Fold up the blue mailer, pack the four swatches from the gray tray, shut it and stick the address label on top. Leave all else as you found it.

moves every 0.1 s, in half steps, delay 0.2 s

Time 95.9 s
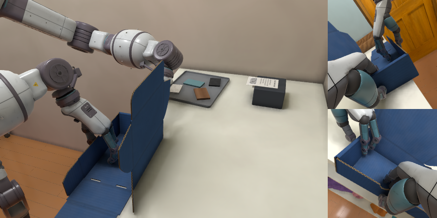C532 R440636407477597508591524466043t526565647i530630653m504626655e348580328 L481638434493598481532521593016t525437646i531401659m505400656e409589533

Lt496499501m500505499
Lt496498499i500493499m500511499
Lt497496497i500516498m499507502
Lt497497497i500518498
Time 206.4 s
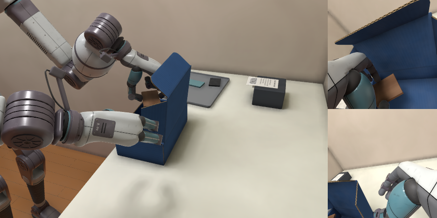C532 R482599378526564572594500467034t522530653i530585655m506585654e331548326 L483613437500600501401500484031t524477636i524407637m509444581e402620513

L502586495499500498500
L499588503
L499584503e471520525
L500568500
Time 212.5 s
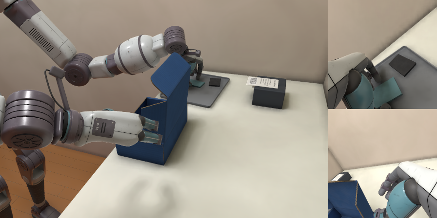C532 R482599378526564572594500466034t522530653i530585655m506585654e331548326 L526642523500600500447500415036t522481642i523403643m509446592e402620520

Lt501500500
R503502501 L500514500501500502500
hold
hold
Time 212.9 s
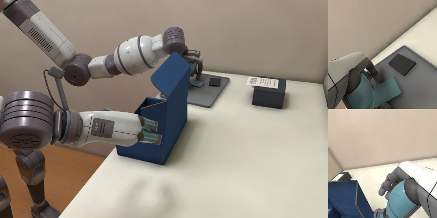C532 R481599378526564572594500466034t522530653i530585655m506585654e331548326 L526642522501600500447500415036t522481641i523402643m509446592e402620520

hold
Lt501501501
R505500502
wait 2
R502500499
hold
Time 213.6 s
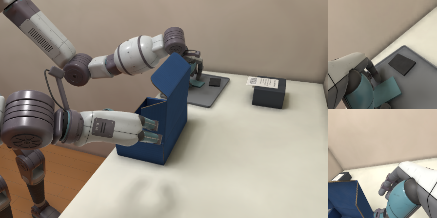C532 R482599378526564572594500467034t522530653i530585655m506585654e331548326 L526642522500600500447500415036t523481641i523402643m509446592e402620520

Lt501496494i501504494
L500516500t502495492i502505492
Lt501495493i501505493
Lt501496497i501504498
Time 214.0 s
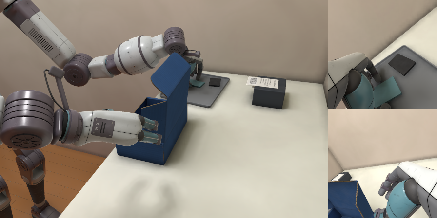C532 R482599378526564572594500466034t522530653i530585655m506585654e331548326 L526643522500600500447500415035t523480640i523404642m509446592e402620520

Lt500497499i500505500
Lt500501502i500501500
Lt499500502i500501499m500500499
Lt500498501i501502498m500500496
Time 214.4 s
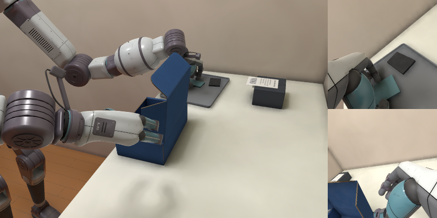C532 R482599378526564572594500467034t522530653i530585655m506585654e331548326 L526645523500600500447500415027t524475634i525409635m509446592e402620520

L501504502
L501510502t501497498i501503499m500500496
L500510500i500503500m500500496
Lm500500496
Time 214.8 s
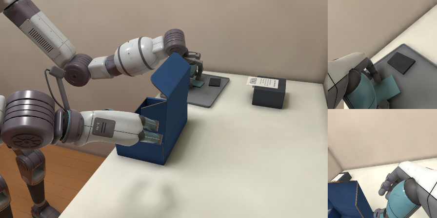C532 R482599378526564572594500467034t522530653i530585655m506585654e331548326 L526644523500600500447500415027t524475635i525410634m509446589e402620520

L500508500m500500496
Lm500500496
hold
hold
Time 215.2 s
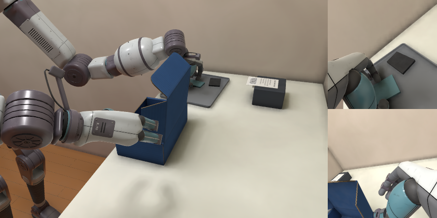C532 R482599378526564572594500466034t522530653i530585655m506585654e331548326 L526645523500600500447500415026t524475634i525410634m509446584e402620520

Lm500499499
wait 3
L500504500
L500498500
L500492500
L500488500
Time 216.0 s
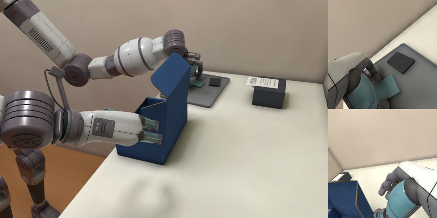C532 R482599378526564572594500467034t522530653i530585655m506585654e331548326 L526645523500600500447500415027t524475634i525410635m509445581e401620520

L500484500t500496498i500505499
L500482500
L500480500
L501480502t500497499
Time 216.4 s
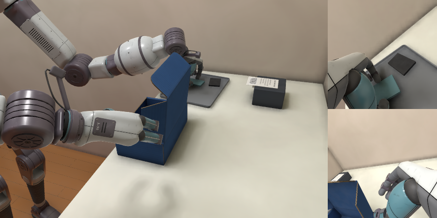C532 R482599378526564572594500467034t522530653i530585655m506585654e331548326 L526642523500600500447500415027t524474634i525410635m509445581e402620520

L501478502
L500476500
L499480498
hold
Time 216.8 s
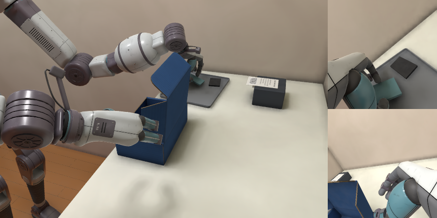C532 R482599378526564572594500467034t522530653i530585655m506585654e331548326 L526638523500600500447500415026t525474633i525410635m509445581e403619520

hold
hold
hold
hold
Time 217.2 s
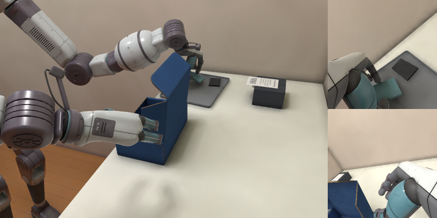C532 R482599378526564572594500466034t522530653i530585655m506585654e331548326 L526635522500600500447500415026t525474633i525410635m509445581e404619519

R498500501
hold
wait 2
L492482486
L484462468e504498491
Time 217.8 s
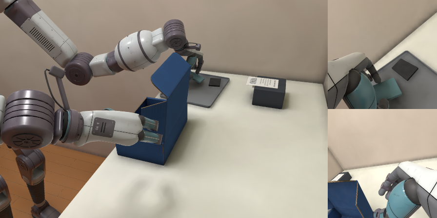C532 R482599378526564572594500466034t522530653i530585655m506585654e331547326 L526635522500600500447500415026t525474633i525410635m509445581e404619519

R499500498 L477440446
L470432434
L459432426500504500500
L450442422501508502500
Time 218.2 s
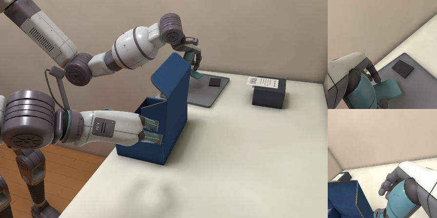C532 R482599378526564572594500467034t522530653i530585655m506585654e331548326 L522626514501600500447500415026t525474633i525410635m509445581e405618517

L438460425501514502500
L426476424499522503500e463522486
L419490428499526503500e454528496
L417494429499526503500e450528493
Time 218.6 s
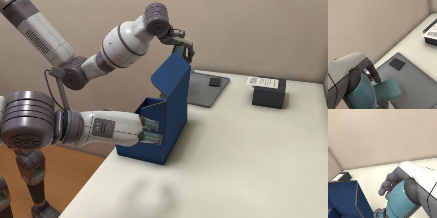C532 R482599378526564572594500467034t522530653i530585655m506585654e331548326 L510615498501600500440501420026t525474633i525410635m509445581e402619510

L416498427499526503500e448526492
L418498426500526500500e450524491
L422498422501528502500e455520488
L433500416499530503500e465514483
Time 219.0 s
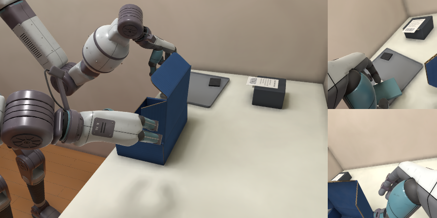C532 R482599378526564572594500467034t522530653i530585655m506585654e331548326 L493614483501600500426501433026t525474633i525410635m509445581e392625509

L460496403499530503500e485504474
L485500394499532503500
L503498391498532501500
L510498389498532501500
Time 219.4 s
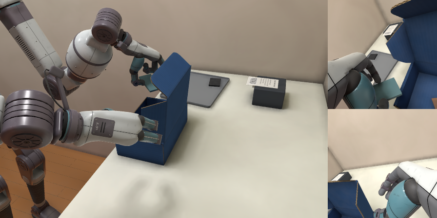C532 R481599378526564572594500467034t522530653i530585655m506585654e331548326 L481613464501600501413501451026t525474633i525410635m509445581e384628505

L512498390498532501500
L515502396498532501500
L511528416497526499500
L507556443497518499500e491506505
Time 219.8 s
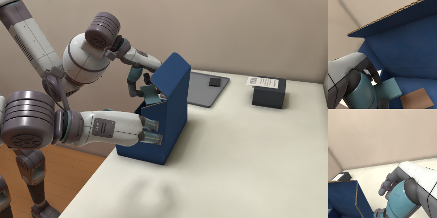C532 R482599378526564572594500467034t522530653i530585655m506585654e331548326 L483613440500600501404500472026t525474633i525410635m509445581e388625496

L502578471e496512543
L502582492e509510570
L501586502e515506581
L502584504e519502576
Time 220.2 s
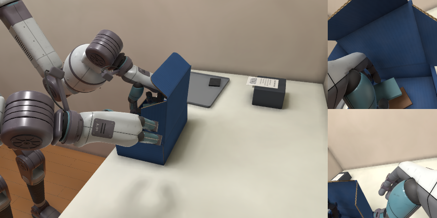C532 R482599378526564572594500466034t522530653i530585655m506585654e331548326 L484625430500600501401500483026t525474633i525410635m509445581e389625496

L501568502e518498561
L501546502e509500536
L500528500
L500520500
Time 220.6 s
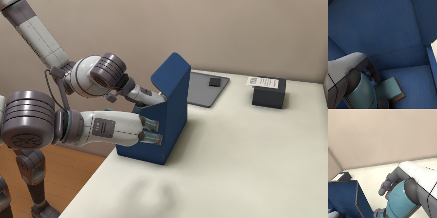C532 R482599378526564572594500466034t522530653i530585655m506585654e331548326 L484640430500600501402500483026t525474633i525410635m509445581e392625511

L500512500
hold
hold
hold
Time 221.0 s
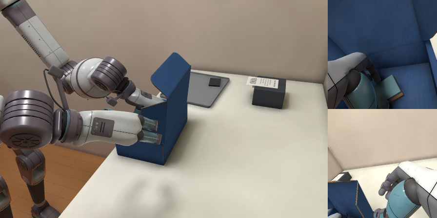C532 R481599378526564572594500466034t522530653i530585655m506585654e331548326 L484642430500600500401500483026t525474633i525410635m509445581e392625513

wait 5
L500508500t499499500i500502500
L500500500t500500499i500501500
L498472501t500501500i500499500
R502500499 L496440502
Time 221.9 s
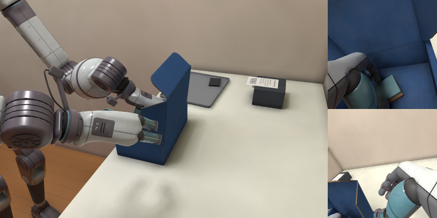C532 R481599378526564572594500466034t522530653i530585655m506585654e331548326 L484642430500600500401500483026t525474634i525410635m509445581e392626513

L496414502t500502500i500498500
L495406503t499504505i499496505m500501505e533478486
L496406509t498505508i498494508m500500507
L495412521503504501500t496504507m500501509
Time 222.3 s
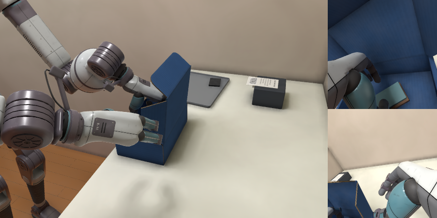C532 R482599378526564572594500467034t522530653i530585655m506585654e331548326 L483629430500600500401500483029t524476633i525409635m509445581e395624511

L493444554501508502500t499502503m500500506
L491474587500512500500t500501501m500500504
L490494606500514500500m500500502
L490498611500516500500e483508605
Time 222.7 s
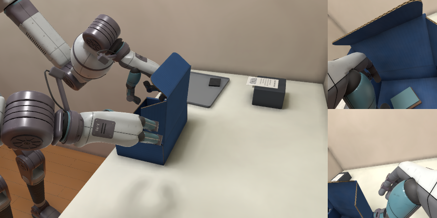C532 R482599378526564572594500467034t522530653i530585655m506585654e331548326 L483614436500600500401500486036t522481641i523403642m509446590e401620512

L494502609501516502500m500500501e479502607
L499504606501516502500e476498600
L520502599501514502500e485492588
R500502500 L542504593501510502500e496486575
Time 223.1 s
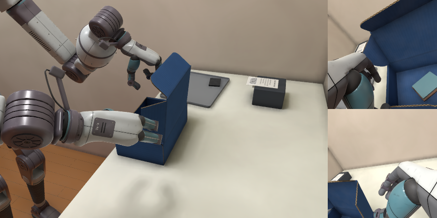C532 R482599378526564572594500467034t522530653i530585655m506585654e331548326 L480613462500600500400500499036t523481641i523403643m509446592e397623534

L567504580500508500500
L582504569500508500500
L586504564500508500500
L586502564500506500500
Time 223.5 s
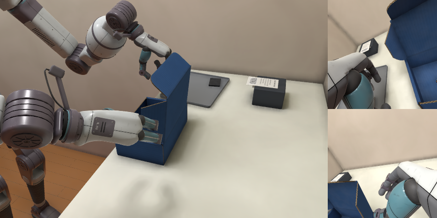C532 R482599378526564572594499466034t522530653i530585655m506585654e331547326 L491614480500600500400500507036t523481641i523403643m509446593e395620550

L586502564499506498500
L586502564499506498500
L586502564501506497500
L586502564501506497500
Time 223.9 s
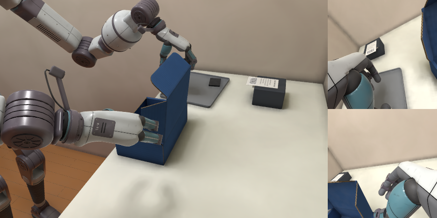C532 R482599378526564572594500466034t522530653i530585655m506585654e331548326 L510614494499600500401499512036t523481641i523403643m509446593e402613557

L585502563499506498500
L586504564499508498500
L586504564501508497500
L586506564501506497500
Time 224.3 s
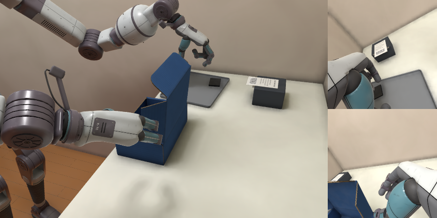C532 R482599378526564572594500466034t522530653i530585655m506585654e331548326 L526615506499600500401499517036t523481641i523403643m509446593e409606561

L581518560499506498500
L572532552499506498500
L545548532
L518552513
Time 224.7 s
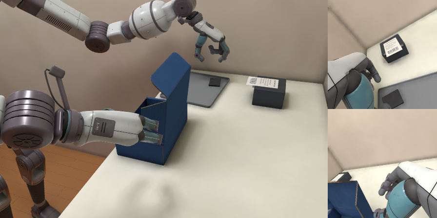C532 R482599378526564572594500466034t522530653i530585655m506585654e331547326 L546617522499600499403499523036t523481641i523403643m509446593e418597562

L503536501
L499512498
L499500498502500499500
hold
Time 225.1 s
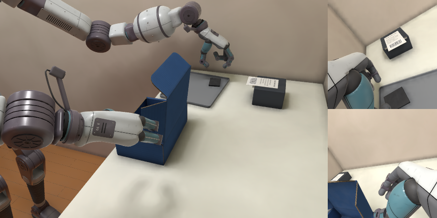C532 R482599378526564572594500466034t522530653i530585655m506585654e331548326 L550625525500600499403500524036t523481641i523403643m509446593e419597561

hold
hold
L491510500502500504500
L480520502502500508500
L470530503502500512500
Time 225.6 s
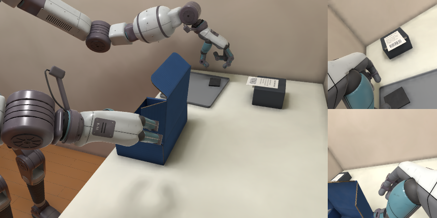C532 R482599378526564572594500467034t522530653i530585655m506585654e331548326 L550625525500600500403500524036t523481641i523403643m509446593e419597561

L463536504504502516500
L461542503504502516500
L467540502503500514500
L480534502
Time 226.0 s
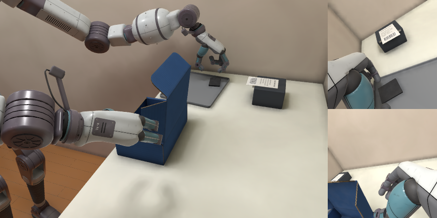C532 R482599378526564572594500467034t522530653i530585655m506585654e331548326 L544631525492600502403491524036t523481641i523403643m509446593e417598562

L494528501500500504500
L497522499
L499516498
L491508500
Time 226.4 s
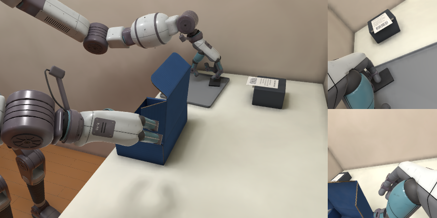C532 R482599378526564572594500467034t522530653i530585655m506585654e331548326 L539638526486599504404485524036t523481641i523403643m509446593e415600563

L482508501
L474508503i500499501
L469508506
L471508505
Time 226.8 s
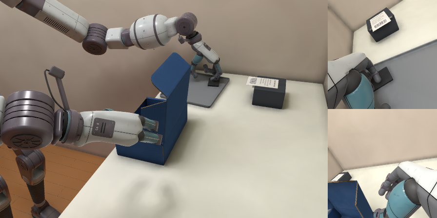C532 R482599378526564572594500467034t522530653i530585655m506585654e331548326 L537640526486599504404485524036t523481641i523404642m509446593e414601563

L476508502
L487508501
L494506501
L498496501
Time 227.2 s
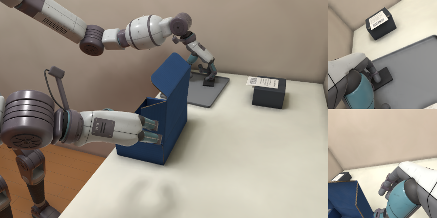C532 R482599378526564572594500467034t522530653i530585655m506585654e331548326 L532640527486599503404486524036t522481641i523403642m509446593e409603567

L503482501500500500500
L527460494498500492500
L549444489497500481500
L551450488496500480500
